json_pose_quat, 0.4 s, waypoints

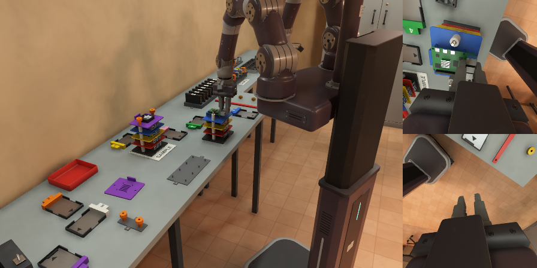R 390 -294 1067, 0 0 -100, 87 -50 0, 21. L 419 56 990, -1 2 -100, -93 -37 0, 18. Base. Camera -554 1022 1604, 67 -57 -47, -66 -75 -4
{"right": {"position": [0.390, -0.294, 1.067], "rotation": [0.000, -0.865, -0.502, -0.001], "gripper": 0.021}, "left": {"position": [0.419, 0.056, 0.990], "rotation": [0.006, -0.826, 0.563, 0.007], "gripper": 0.018}, "base": [0.000, 0.000, 0.000]}

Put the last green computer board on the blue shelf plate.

{"right": {"position": [0.391, -0.294, 1.067]}, "left": {"position": [0.420, 0.056, 0.987], "rotation": [0.002, -0.826, 0.563, 0.001], "gripper": 0.000}}
